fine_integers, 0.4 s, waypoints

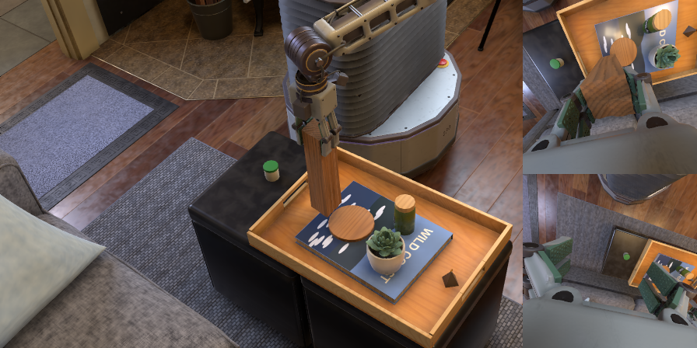R 505 -37 854, 0 0 -100, 0 100 0, 112. L 687 339 698, 0 0 -100, 0 100 0, 54. Camera 1506 1053 1704, -47 -53 -71, -64 76 -14
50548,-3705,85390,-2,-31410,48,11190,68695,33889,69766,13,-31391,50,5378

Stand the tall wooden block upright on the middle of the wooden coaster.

50552,-3699,85393,-1,-31417,40,11194,67261,39581,67373,13,-31394,68,4293
